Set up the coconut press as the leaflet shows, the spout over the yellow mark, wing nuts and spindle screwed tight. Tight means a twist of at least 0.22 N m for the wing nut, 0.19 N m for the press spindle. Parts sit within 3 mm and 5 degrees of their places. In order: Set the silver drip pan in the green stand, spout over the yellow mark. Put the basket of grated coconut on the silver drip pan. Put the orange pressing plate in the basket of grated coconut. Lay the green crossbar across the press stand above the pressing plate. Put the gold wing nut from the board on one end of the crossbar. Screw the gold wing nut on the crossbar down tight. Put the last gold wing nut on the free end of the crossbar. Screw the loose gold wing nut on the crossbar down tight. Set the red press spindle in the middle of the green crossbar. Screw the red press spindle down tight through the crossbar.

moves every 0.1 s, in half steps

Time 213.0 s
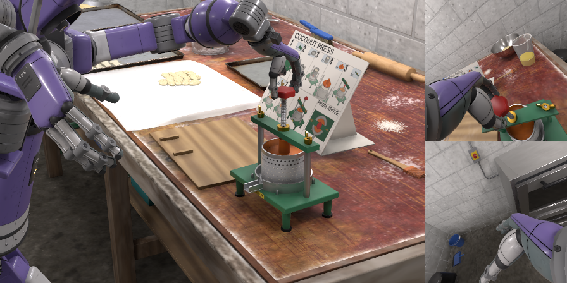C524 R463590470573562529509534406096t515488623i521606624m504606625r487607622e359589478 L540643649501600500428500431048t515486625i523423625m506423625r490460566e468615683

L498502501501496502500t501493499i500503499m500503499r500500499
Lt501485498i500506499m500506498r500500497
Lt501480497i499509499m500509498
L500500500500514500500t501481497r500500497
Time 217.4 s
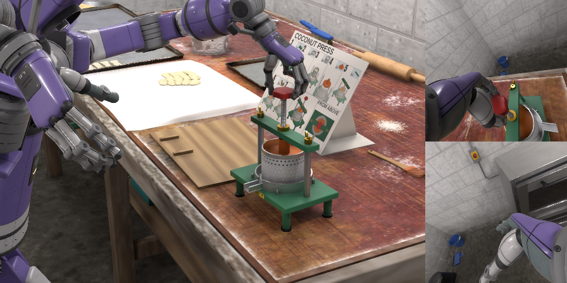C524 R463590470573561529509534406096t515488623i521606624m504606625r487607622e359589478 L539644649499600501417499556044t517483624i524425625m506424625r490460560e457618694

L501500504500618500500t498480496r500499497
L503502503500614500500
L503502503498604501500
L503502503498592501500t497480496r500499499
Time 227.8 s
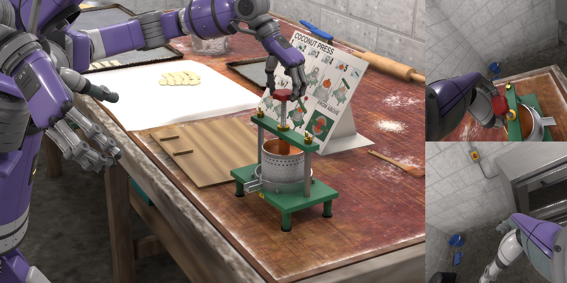C524 R463590470573561529509534406096t515488623i521606624m504606625r487607622e359589478 L539645649500600501429499570044t516483624i524424625m507424625r490459557e458616693

L501502502498616501500t499483497i499509499m500509498r500499499e564494432
L501502502498606501500t499481496i499510498m499510497r499498499
L503502501500594500500i499511498
L503502501500576500500t499488498i499507499m500507498r500499500
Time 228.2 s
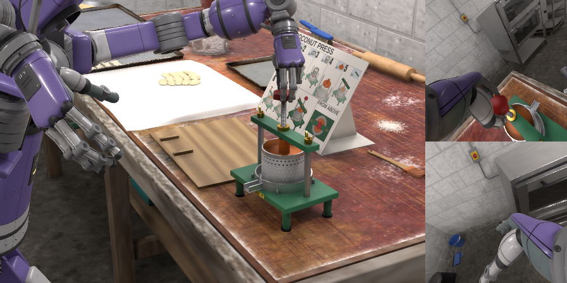C524 R463590470573561529509534406096t515488623i521606624m504606625r487607622e359589478 L539645649501600500495500600044t516483624i524424625m506424625r489457555e472614678

L500502500501546502500t499498500i500502500m501502500r501501501
Lt499501500i500499500m501499500
Lt499501500m500498500
L501502502500488500500t499502500i500498500m500498500
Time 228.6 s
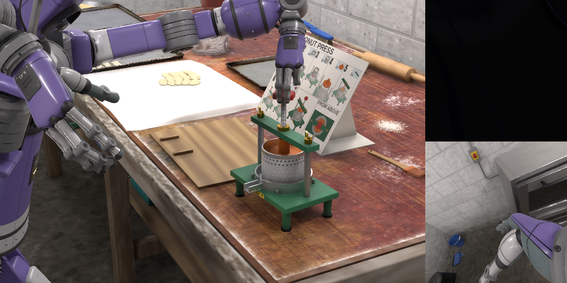C524 R463590470573561529509534406096t515488623i521606624m504606625r487607622e359589478 L539645649500600500515500599047t517485624i524422625m507422625r490457556e476611670

L501502502500458500500t500503500i500498500m500498500
L501500502500428500500t500505500i499495500m500495500r500501502e442526592
L498498501500406500500t499504500i499495500r500501505
L497498499498392501500t499502500i500497500r500501505
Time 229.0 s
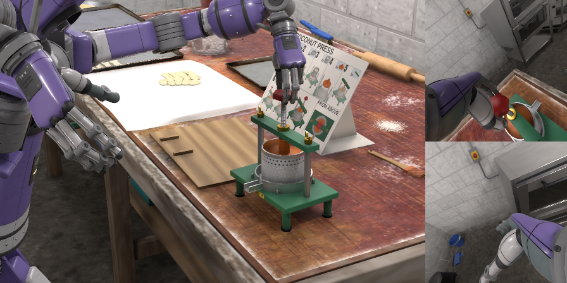C524 R463590470573561529509534406096t515488623i521606624m504606625r487607622e359590478 L540645649500600501472499596056t516489624i524418625m507418625r490458559e467615684

L499498498497386499500r500501506
L499498498497388499500r500501505e443492553
L499500498499390498500
L499500498499390498500
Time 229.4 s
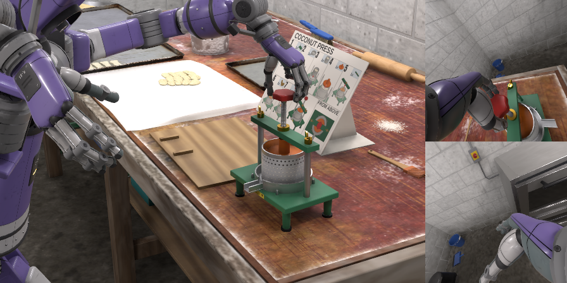C524 R463590470573561529509534406096t515488623i521606624m504606625r487607622e359590478 L539645649499600501412499548058t515490624i524417625m507417625r491460565e456615695

L499500498499386498500
L501498497499386498500
L501500497500384500500t500495500i500505500m500505500e546486457
L502500499500382500500
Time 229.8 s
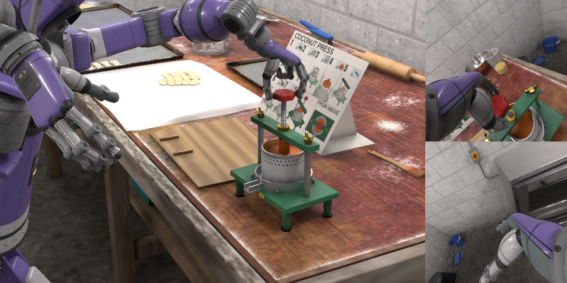C524 R463590470573561529509534406096t515488623i521606624m504606625r487607622e359589478 L539645649500600499405500469056t515489624i524418625m507418625r490460566e461613691

L502498499502400499500t500495500i500505500m500505500
L500498500502442499500t500501500i500505500m500505500
L500500500503494501500t500498500i499501500m500501500
L499500503501546502500t500491499i499503500m499504499r500500499
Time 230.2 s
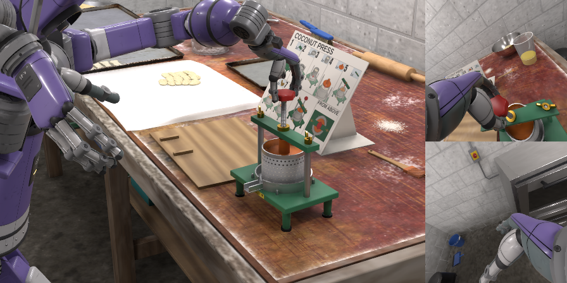C524 R463590470573562529509534406096t515488623i521606624m504606625r487607622e359589478 L540645649501600500426501433048t515487624i524424625m507423626r490460566e467612684

L498502501501580502500t501482498i499506499m499506498r500500497e453502551
L499500503500598500500t500480496i499508498m500508497
L499500503500600500500r500500497
L501502502498602501500t499479496i499511498m500511497r500500497
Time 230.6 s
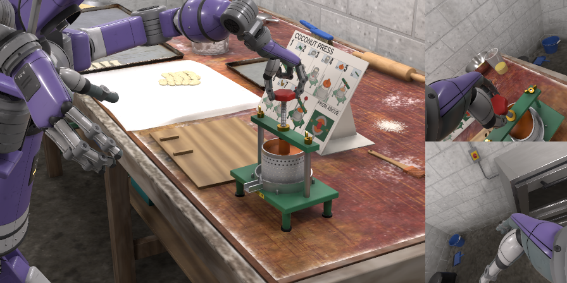C524 R462590470573561529509534406096t515488623i521606624m504606625r487607622e359589478 L539645649500600500401500488044t517483624i523424625m506424625r491460562e458613693

L501500504498602501500m500511498
L501500504500600500500t498480496r500500497
L501500504499586498500t499488498i500506499m500506499r500500499e500504500
L501500504497548499500t500498500i500501500m500501500r500500501
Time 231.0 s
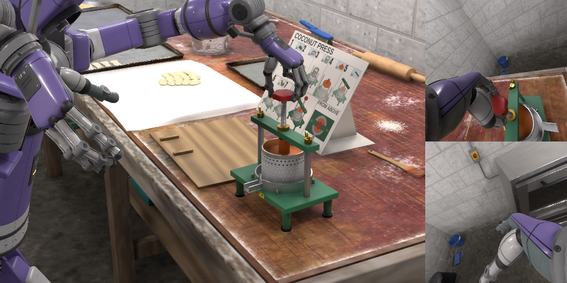C524 R463590470573561529509534406096t515488623i521606624m504606625r487607622e359590478 L539645649500600501415500553044t517484624i524425625m506424625r491460559e456615695

Lt500501500i500499500m500499500
Lt499501500i499498500m500498500
L503500501500484500500t499502500i499498500m500498500
L500500500500450500500t499502500i499498500m500497500
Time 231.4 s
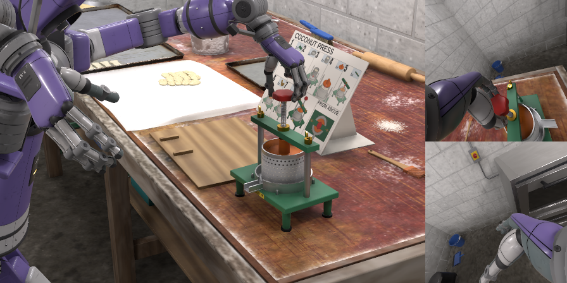C524 R463590470573561529509534406096t515488623i521606624m504606625r487607622e359590478 L540645649500600500417500555049t517486624i523422625m506422625r491460561e456615695

L499500498500420500500t499504500i500496500m500496500r500500502
L499500498500404500500t498503500r500500504
L501500497500402500500m500498500
L502500499500398500500r500500503
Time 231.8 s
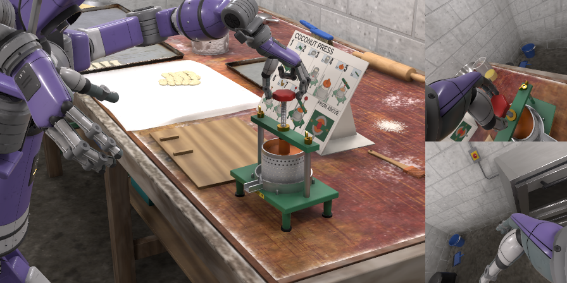C524 R463590470573561529509534406096t515488623i521606624m504606625r487607622e359590478 L539645649500600500400500497056t516489624i523418625m507418625r491460564e457613694

L502500499500400500500m500499500e547484455
L499500498500402500500i500499500
L499498498502414499500
L499502498503452501500
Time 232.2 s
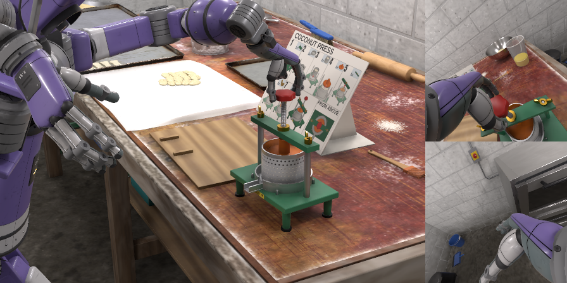C524 R463590470573561529509534406096t515488623i521606624m504606625r487607622e359589478 L540645649501600499424500435057t515490624i523417625m507417625r490460566e466611685

hold
L499502503501498502500
L498500501
Lt500495500i500505500m500505500
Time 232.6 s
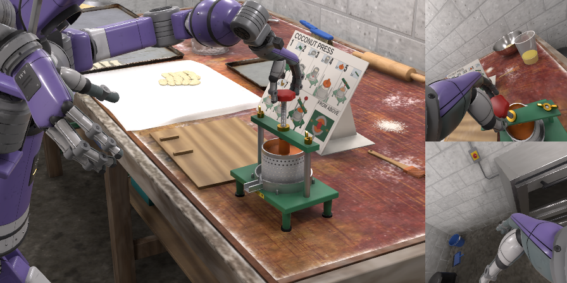C524 R463590470573561529509534406096t515488623i521606624m504606625r487607622e359589478 L540645649500600500429500430058t515490624i523417625m507417625r490460566e468611683

Lt500490500i500510500m500510500
Lt500495500i500503500m500502500
L500500500500502500500t501487498i500505499m500504498r500500498
Lt501477495i499508499m499508497r500500497
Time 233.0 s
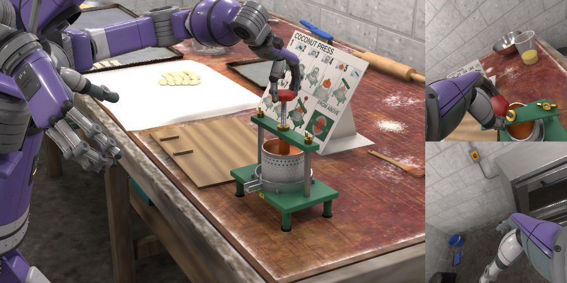C524 R463590470573561529509534406096t515488623i521606624m504606625r487607622e359589478 L539645649500600500429500430047t515484624i523423625m507422625r490460565e468611683

L501500502500502500500t502474494i499511498m499511497
L501500502500514500500t502473493i499514498m500513497r500500497
L501500502500544500500m500513497r500500497
L501500502498574501500t501473493
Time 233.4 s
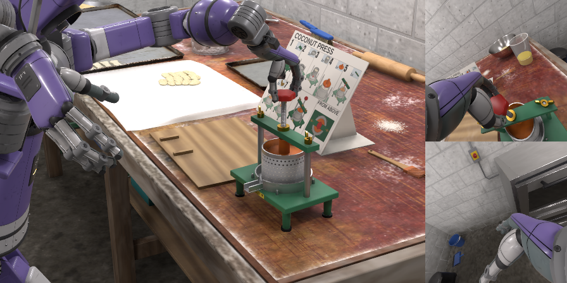C524 R463590470573561529509534406096t515488623i521606624m504606625r487607622e359590478 L539645649500600500420500440044t516483624i524424625m506424625r491460561e466612686

L501500502498588501500r500500497e452504550
L501500502500578500500
L503500501499546498500t498472493r500499497
L502500499
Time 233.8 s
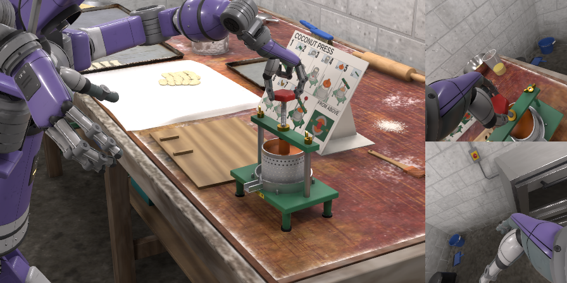C524 R463590470573561529509534406096t515488623i521606624m504606625r487607622e359589478 L539645649500600500401500485043t520483624i523424625m505425625r491459558e458613693

Lt494472493r499499499
L502500499500502500500
Lt493472493r499499499
hold
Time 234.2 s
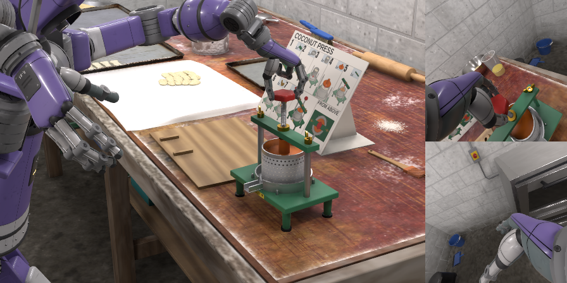C524 R463590470573561529509534406096t515488623i521606624m504606625r487607622e359589478 L539645649500600500401500486043t520483624i523424625m505425625r490458557e458613693

L502500499500518500500
L500502500500560500500t492472493r500499500
L501500502500582500500
L501500504500558500500
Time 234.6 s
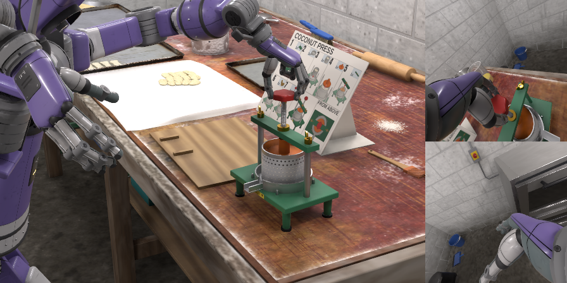C524 R463590470573561529509534406096t515488623i521606624m504606625r487607622e359589478 L539645649500600500403500523042t520483624i523425625m505426625r489457556e456614695

Lt490474493m502510498
hold
Lt487474493i500512498m502508498
Lt494484497i500508499m501506499
Lt498496500i500502500m500502500
Lt500501500i500499500m500499500
